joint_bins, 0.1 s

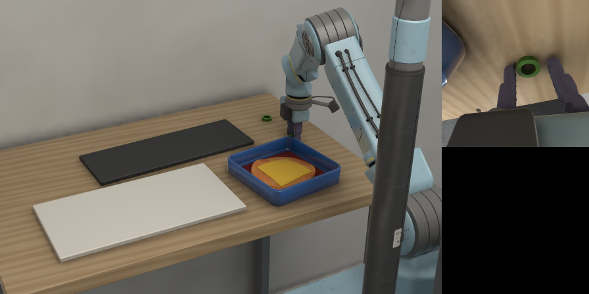R joints 1 47 -18 85 2 60 -120, 635 -123 15, 0 1 -100, 98 -20 0, 38. Torso joints 503. Camera -763 842 888, 78 -41 -47, -47 -88 -1

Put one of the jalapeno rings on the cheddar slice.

128 128 128 128 128 128 128 95 128
